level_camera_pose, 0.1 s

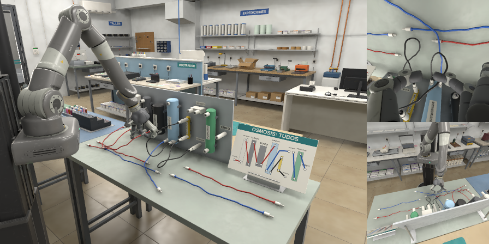R -190 510 1284, 36 93 11, -72 20 67, 23, tips 0 -24 158, 30 125 157, 0 22 160, -30 125 156. Base. Camera 670, 0 31 95, 100 1 0
R452628571536593511428520567023t500500500i500500500m500500500r500500500 B500500500

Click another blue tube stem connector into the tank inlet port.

R456630560534594506444515582023
